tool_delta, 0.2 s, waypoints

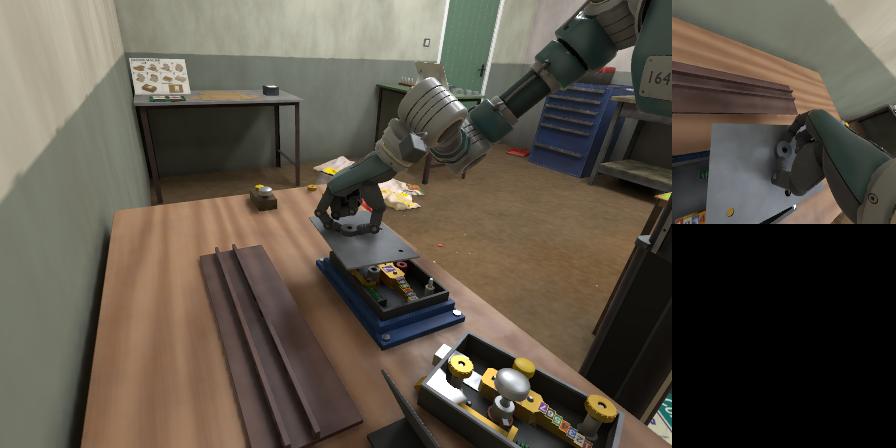R 33 276 520, 1 100 0, -97 1 23, 12, tips 17 28 107, 19 65 108, 6 45 63, -11 43 56, -22 42 51. Base. Camera 361, 2 45 89, 100 -4 0

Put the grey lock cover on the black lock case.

R512469501502500492488t500511495i501487493m500500500r500500500l500500500 B500500500
